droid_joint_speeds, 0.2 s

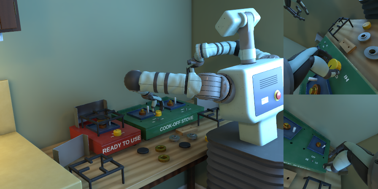R joints 98 53 -67 122 115 -132 153, 468 -101 273, 0 0 -100, 94 -34 0, 13, tips 13 21 104, 13 58 105, 5 36 62. L joints 90 58 -90 90 144 -53 -46, 515 111 127, 0 -4 -100, 0 100 -4, 28, tips 15 -18 104, 19 -60 105, 3 -58 105. Torso joints 227. Base. Camera -732 1233 724, 74 -61 -28, -64 -77 -4

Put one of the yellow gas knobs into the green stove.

[-0.01, 0.00, 0.00, 0.00, 0.00, 0.00, 0.00, 0.83, 0.000, 0.000, 0.000, 0.000, 0.000, 0.000, 0.000, 0.000, 0.000, -0.02, -0.05, 0.01, -0.03, 0.00, -0.02, -0.05, 0.83, -0.010, 0.032, 0.023, 0.003, -0.012, 0.006, -0.001, -0.015, 0.008, 0.000, 0.000, 0.000, 0.00]
